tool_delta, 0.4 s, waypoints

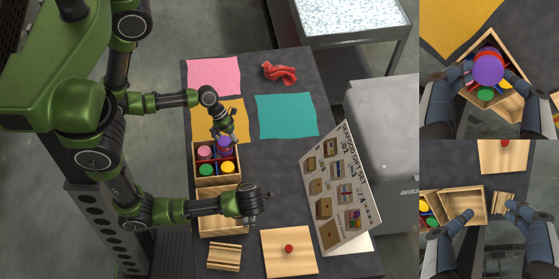R 36 1323 632, 0 100 0, 9 0 -100, 54, tips 0 -36 145, 12 35 147, -12 35 146. L -35 1420 997, 0 100 0, 77 0 -64, 46, tips 0 31 144, 12 -32 146, -12 -32 146. Base. Camera 1566, -5 81 58, 100 7 0

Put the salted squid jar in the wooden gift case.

R500500500i500500500m500500500 L499502543500501500485t500473490i500525493m500524492 B500500500
